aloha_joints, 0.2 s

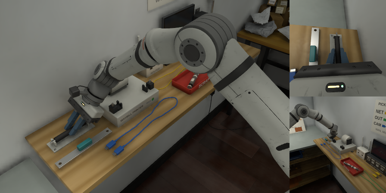R joints -21 50 80 57 48 50, 657 383 913, 0 67 -74, 92 28 26, 17. Torso joints 491. Camera 26 439 1529, 68 -36 -64, -48 -88 -1
[-0.374, 0.878, 1.390, 0.990, 0.840, 0.871, 0.15, 0.491]

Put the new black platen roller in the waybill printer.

[-0.374, 0.856, 1.386, 0.970, 0.855, 0.900, 0.00, 0.491]
